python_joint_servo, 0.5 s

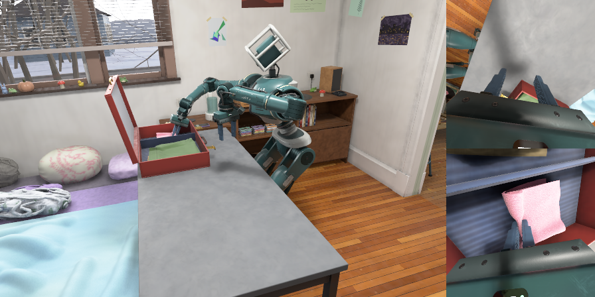R joints 92 44 -103 93 -110 63 -35, 584 -228 35, 42 -1 -91, 91 1 42, 8. L joints 119 67 -102 112 106 -100 -25, 394 313 193, 0 0 -100, 94 34 0, 59. Torso joints 285. Base. Camera 731 1483 666, -24 -88 -40, -96 28 -5
right.servo_j([1.606, 0.775, -1.797, 1.616, -1.913, 1.101, -0.618])
right.gripper.move(0.008)
left.servo_j([2.084, 1.174, -1.778, 1.958, 1.850, -1.746, -0.437])
left.gripper.move(0.059)
torso.move(0.285)
base.move(0.000, 0.000, 0.000)

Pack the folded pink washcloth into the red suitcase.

right.servo_j([1.609, 0.771, -1.793, 1.606, -1.875, 1.125, -0.640])
right.gripper.move(0.022)
